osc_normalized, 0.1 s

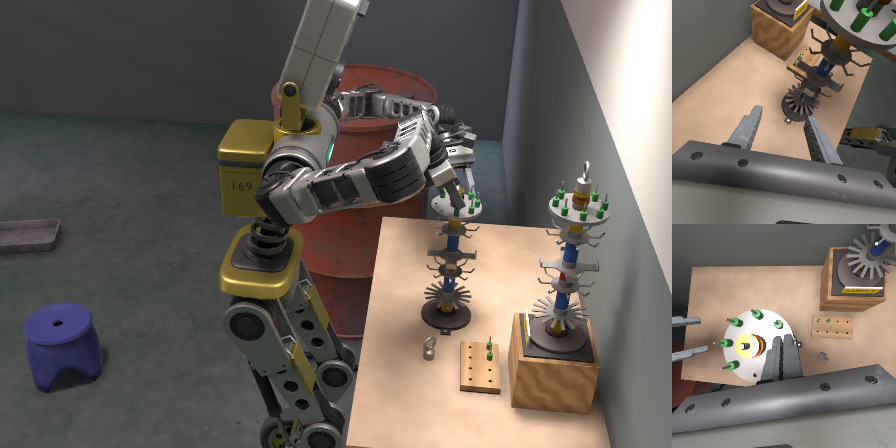R 399 -44 340, 48 13 -86, 27 -96 0, 2. L 406 158 247, 28 -67 -68, -92 -39 0, 56. Base. Camera 338 -1601 1205, -11 85 -52, 99 14 1

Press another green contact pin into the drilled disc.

[0.000, 0.000, 0.000, 0.000, 0.000, 0.000, 1.00, 0.000, 0.000, 0.000, 0.000, 0.000, 0.000, -0.03, 0.000, 0.000, 0.000]
